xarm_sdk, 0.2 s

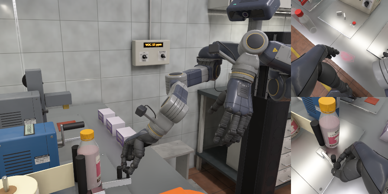R 663 119 82, 43 30 -85, 29 -94 -18, 10, tips 20 29 125, 16 63 125, 7 45 63, -10 43 56, -22 42 51. L 458 261 246, 17 -47 -87, -45 -82 35, 96, tips 15 12 123, 21 -106 124, 4 -106 125, -13 -107 122, -28 -104 102. Camera 899 720 492, -42 -87 -27, -90 44 0
right.set_servo_cartesian([663.4, 118.8, 81.9, -167.8, -29.3, 11.1])
right.set_gripper_position(90)
right.move_thumb(19.8, 28.7, 124.6)
right.move_index(15.6, 62.8, 125.3)
right.move_middle(6.8, 44.9, 62.9)
right.move_ring(-10.0, 42.7, 55.6)
right.move_little(-22.0, 42.0, 50.8)
left.set_servo_cartesian([457.6, 260.6, 246.0, 158.0, -20.7, -20.9])
left.set_gripper_position(850)
left.move_thumb(15.0, 12.0, 123.1)
left.move_index(21.1, -105.7, 124.2)
left.move_middle(4.0, -106.2, 125.3)
left.move_ring(-12.6, -106.9, 121.6)
left.move_little(-28.2, -104.4, 102.2)

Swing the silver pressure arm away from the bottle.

right.set_servo_cartesian([658.9, 113.7, 93.6, -167.9, -29.4, 11.3])
right.set_gripper_position(120)
right.move_thumb(18.8, 23.8, 123.5)
right.move_index(15.7, 66.6, 124.3)
right.move_middle(6.8, 44.9, 63.9)
right.move_ring(-10.5, 42.5, 56.1)
right.move_little(-21.6, 42.1, 50.9)
left.set_servo_cartesian([456.9, 260.4, 246.3, 158.1, -20.6, -21.0])
